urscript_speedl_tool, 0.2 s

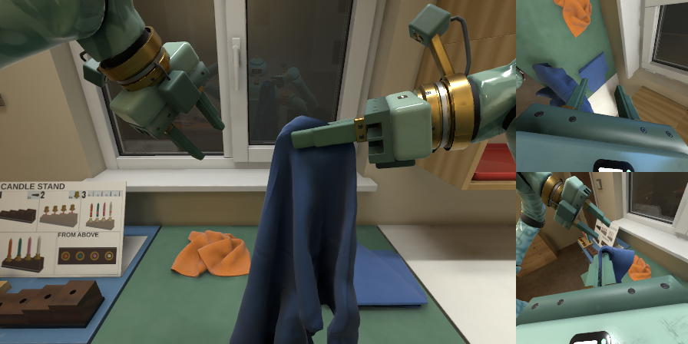R 57 76 274, -87 28 41, 43 -1 90, 3. L -81 94 341, 36 77 52, 49 -64 60, 49. Base. Head 0 24. Camera 1354, 0 41 91, 100 0 0

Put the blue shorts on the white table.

speedl(in_tool([0.007, 0.005, -0.004, 0.00, 0.00, 0.00]), a=5) # right
rq_move(254) # right
speedl(in_tool([0.016, -0.004, -0.053, 0.00, 0.00, -0.01]), a=5) # left
rq_move(135) # left
set_base([0.000, 0.000, 0.00])
set_head([0.00, 0.00])
